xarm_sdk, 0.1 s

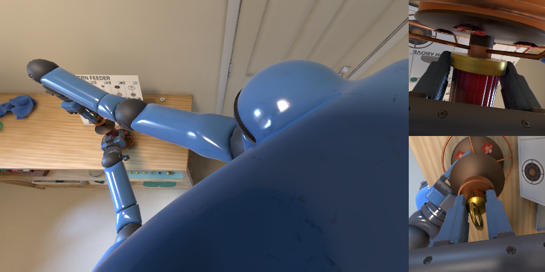R 712 7 1090, -1 0 -100, 64 -77 -1, 26. L 712 7 929, 88 -29 -38, 31 95 -1, 65. Base. Camera 77 -49 1584, 34 -37 -86, -73 -68 0
right.set_servo_cartesian([711.7, 6.8, 1089.7, -179.6, 0.2, 39.7])
right.set_gripper_position(233)
left.set_servo_cartesian([711.5, 7.2, 929.2, -179.2, 68.0, 162.6])
left.set_gripper_position(587)
base.move(0.0, 0.0, 0.0)

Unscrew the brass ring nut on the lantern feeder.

right.set_servo_cartesian([711.4, 6.2, 1090.3, -179.5, 0.2, 66.7])
right.set_gripper_position(136)
left.set_servo_cartesian([711.3, 7.2, 929.7, -179.3, 68.0, 162.5])
left.set_gripper_position(488)
